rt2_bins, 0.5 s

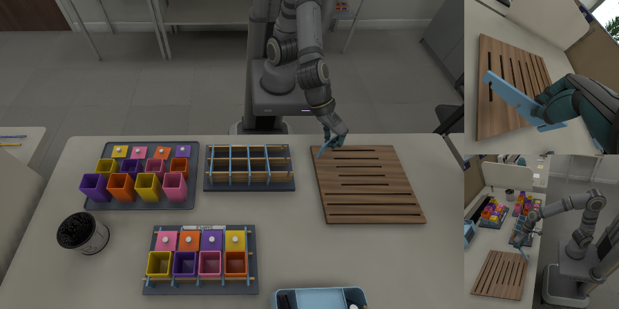R 439 101 116, 1 4 -100, 73 68 3, 0, tips 13 33 104, 20 44 106, 5 44 104. Base. Camera 866 -182 694, -55 -1 -83, 0 100 -1

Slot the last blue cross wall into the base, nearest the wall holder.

0 142 92 137 130 124 198 255 128 128 128 128 128 128 128 128 128 128 128 128
